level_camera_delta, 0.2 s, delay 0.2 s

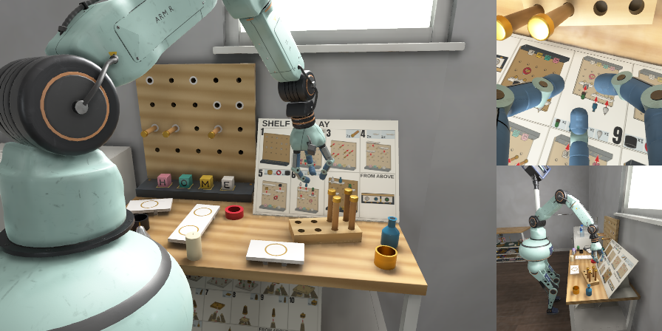R 174 356 920, 22 97 10, -84 14 52, 32, tips 0 -24 146, 21 12 146, -21 12 147. Base. Camera 502, -1 33 94, 100 2 0

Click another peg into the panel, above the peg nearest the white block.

R533503450485517512499t500500500i500500500m500500500 B500500500
